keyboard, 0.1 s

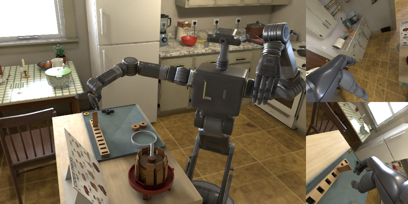R -323 791 1439, 22 97 14, -51 -1 86, 23, tips 15 28 124, 24 65 125, 7 66 125, -10 40 66, -21 39 59. L 387 408 871, 0 100 0, 40 0 92, 96, tips 15 12 123, 21 -106 124, 4 -106 125, -13 -107 122, -28 -104 102. Base. Camera 999, 1 46 89, 100 -3 0

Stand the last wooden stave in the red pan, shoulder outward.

R> a7 f11 w13 e2 x1
